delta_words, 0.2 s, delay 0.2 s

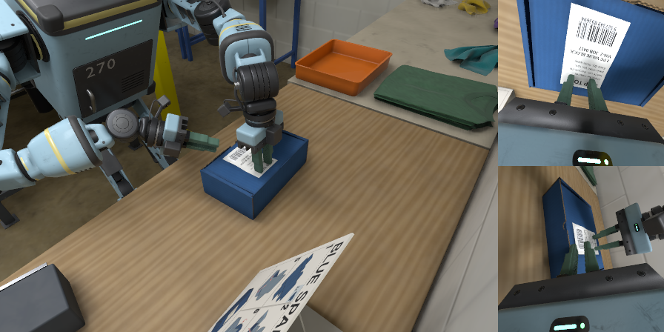R -106 483 608, 92 37 9, 38 -88 -28, 13. L 15 503 558, 4 100 -3, 61 0 80, 26. Base. Camera 595, -2 68 74, 100 4 0

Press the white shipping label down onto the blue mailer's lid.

R left 3 down 6 near 52 tipaway 0 L right 1 down 3 tipaway 0 open 1 B500500500
